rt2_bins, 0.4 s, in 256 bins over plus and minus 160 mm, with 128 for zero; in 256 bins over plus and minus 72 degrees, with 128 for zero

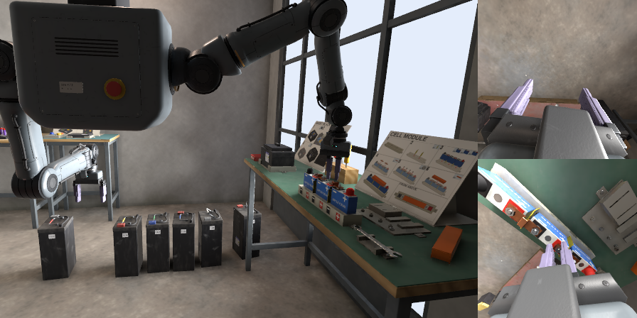R 177 -690 943, 0 0 -100, -47 -88 0, 16. L 454 259 751, 0 0 -100, 0 -100 0, 94. Base. Camera -770 -295 1175, 98 -7 -19, -6 -100 3

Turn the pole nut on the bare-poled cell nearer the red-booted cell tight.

0 128 133 128 128 128 219 212 128 128 128 128 128 128 0 128 128 128
